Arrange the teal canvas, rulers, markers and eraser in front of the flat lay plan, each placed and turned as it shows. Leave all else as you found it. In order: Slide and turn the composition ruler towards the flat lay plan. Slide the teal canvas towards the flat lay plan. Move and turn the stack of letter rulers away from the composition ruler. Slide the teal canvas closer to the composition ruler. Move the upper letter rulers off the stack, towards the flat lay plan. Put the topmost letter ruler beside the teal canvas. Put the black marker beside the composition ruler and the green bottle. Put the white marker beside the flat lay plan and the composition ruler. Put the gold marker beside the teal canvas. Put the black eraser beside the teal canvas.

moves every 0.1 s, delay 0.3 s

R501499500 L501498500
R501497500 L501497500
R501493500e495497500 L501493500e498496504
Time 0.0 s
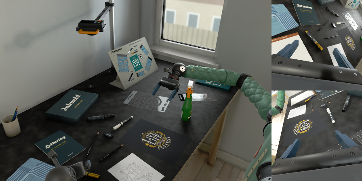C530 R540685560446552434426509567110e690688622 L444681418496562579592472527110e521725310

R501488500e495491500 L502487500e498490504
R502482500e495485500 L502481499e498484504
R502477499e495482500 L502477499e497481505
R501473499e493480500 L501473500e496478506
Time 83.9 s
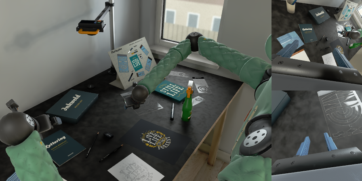C530 R493698550473577558590500543046e592613603 L422631419496562579592472527110e500674310

R477502450502485502500e465506473
R478503450502485502500e465507470
R480504454502487502500e470507474
R483505460501488502500e473509474
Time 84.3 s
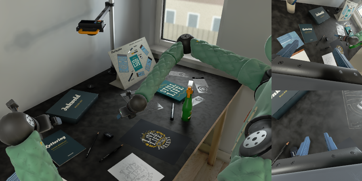C530 R483699528459574553579500561046e578613593 L422631419496562579592472527110e499675310

R487505471501491502500e481508482
R492507480500494501500e485510485
R497503491
R500500498500499501500
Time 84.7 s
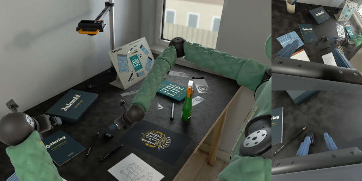C530 R474701509448572546566499575046e566615583 L422631419496562579592472527110e500674310

hold
hold
hold
hold
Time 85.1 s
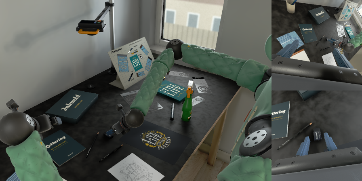C530 R471703503444571544562500579046e563616580 L422631419496562579592472527110e500674310

hold
R502498501
hold
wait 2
R493506507500501500500
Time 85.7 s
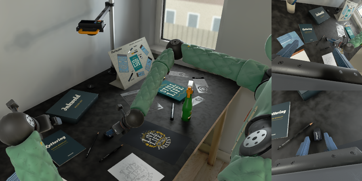C530 R471703503444571544561500579046e563616580 L422631419496562579592472527110e500674310

R485514512500502500500
R485518512
R490518509500501500500
R496513505e495509495
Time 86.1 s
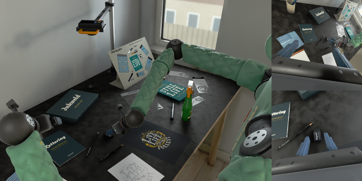C530 R470704504444571544562500579046e563617580 L422631419496562579592472527110e500674310

R500507502
R502503500
R502503500
hold
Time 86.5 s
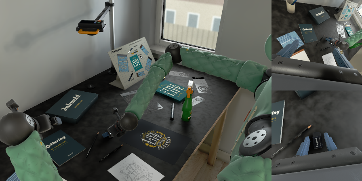C530 R465712508445571545563500577046e561622579 L422631419496562579592472527110e500674310

hold
hold
hold
R501498501500500500475
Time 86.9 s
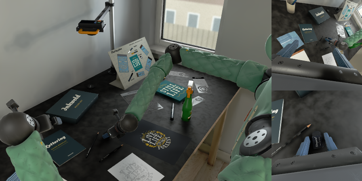C530 R465713508445571545563500577046e561622578 L422631419496562579592472527110e500674310

hold
hold
hold
hold
hold
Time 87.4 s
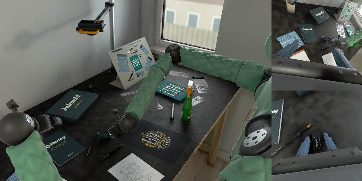C530 R465713508445571545563500577033e561622579 L422631419496562579592472527110e500674310

R502499500500500500494
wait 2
R502489501500500500492
R503477503
R507463511e511481511
R513456521499499500500e519475517
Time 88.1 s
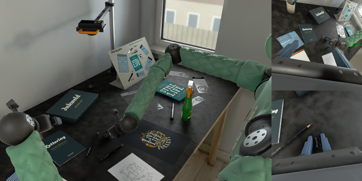C530 R465713508445571545563499578025e561622579 L422631419496562579592472527110e500674310

R518456531499498500500e529474525
R522461537500498500500e535477529
R525469541500498500500e538484529
R526472544500497500500e543486530
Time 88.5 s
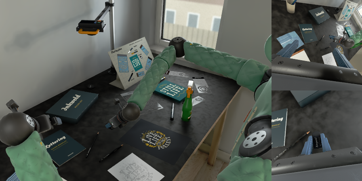C530 R468698514445571544562500578025e567614584 L422631419496562579592472527110e499675310

R527478545500497500500e546490530
R528481546500497500500e548492528
R529483547500496500500e551495527
R530485546500496500500e553495525
